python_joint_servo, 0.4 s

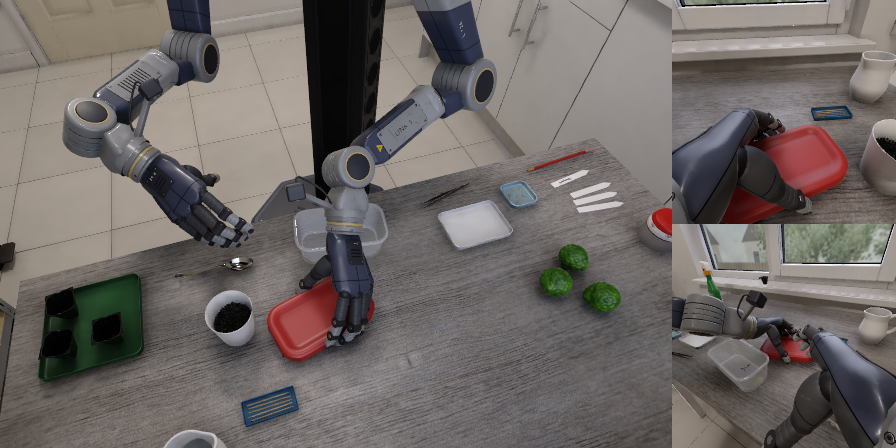R joints -13 28 0 69 60 -86 -30, 440 81 118, -49 47 -73, 54 82 17, 96, tips 14 -33 110, 20 126 109, 2 120 113, -15 117 112, -30 102 101. L joints -82 -23 64 94 -26 -48 107, 511 270 22, 54 -24 -81, -53 -84 -10, 93, tips 17 9 124, 21 -99 125, 4 -100 125, -13 -99 122, -27 -102 103. Torso joints 585. Camera 756 433 649, -53 -28 -80, -46 89 -1
right.servo_j([-0.230, 0.495, 0.005, 1.213, 1.047, -1.506, -0.526])
right.gripper.move(0.096)
right.move_thumb(0.014, -0.033, 0.110)
right.move_index(0.020, 0.126, 0.109)
right.move_middle(0.002, 0.120, 0.113)
right.move_ring(-0.015, 0.117, 0.112)
right.move_little(-0.030, 0.102, 0.101)
left.servo_j([-1.424, -0.393, 1.109, 1.646, -0.446, -0.830, 1.867])
left.gripper.move(0.093)
left.move_thumb(0.017, 0.009, 0.124)
left.move_index(0.021, -0.099, 0.125)
left.move_middle(0.004, -0.100, 0.125)
left.move_ring(-0.013, -0.099, 0.122)
left.move_little(-0.027, -0.102, 0.103)
torso.move(0.585)

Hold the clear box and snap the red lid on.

right.servo_j([-0.230, 0.495, 0.005, 1.214, 1.046, -1.506, -0.525])
right.move_thumb(0.015, -0.026, 0.115)
right.move_index(0.021, 0.118, 0.117)
right.move_middle(0.004, 0.118, 0.118)
right.move_ring(-0.013, 0.118, 0.115)
right.move_little(-0.028, 0.114, 0.095)
left.servo_j([-1.421, -0.401, 1.109, 1.669, -0.425, -0.846, 1.851])
left.gripper.move(0.075)
left.move_thumb(0.011, -0.013, 0.127)
left.move_index(0.020, -0.085, 0.127)
left.move_middle(0.004, -0.093, 0.126)
left.move_ring(-0.012, -0.094, 0.123)
left.move_little(-0.028, -0.099, 0.104)
